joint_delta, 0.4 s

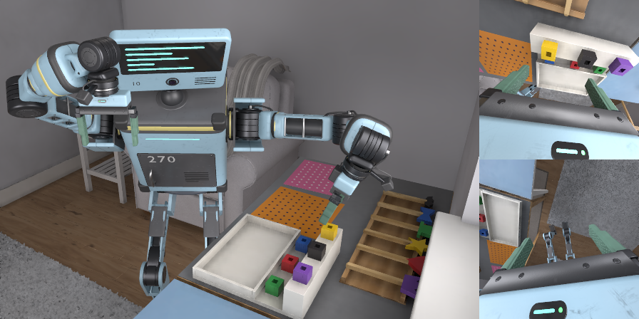R joints 155 22 -80 81 -62 114 -112, 476 -108 373, 0 0 -100, 0 -100 0, 110. L joints 139 66 -91 78 113 -110 77, 496 451 193, -18 -29 -94, 86 -51 0, 110. Torso joints 317. Base. Camera 1439 190 774, -91 2 -42, 1 100 1

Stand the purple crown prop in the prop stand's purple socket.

R500499500499500500500500 L485495497473486506476460 B500500500
